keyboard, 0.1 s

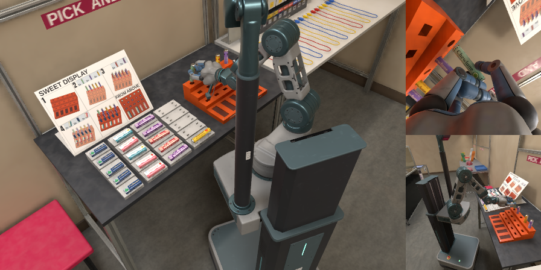R -87 851 1250, -68 27 68, -20 -96 18, 0, tips 0 23 126, 17 0 161, 0 -18 94, -17 0 161. Base. Camera 1875, -4 71 70, 100 6 0

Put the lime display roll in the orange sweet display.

> a1 f1
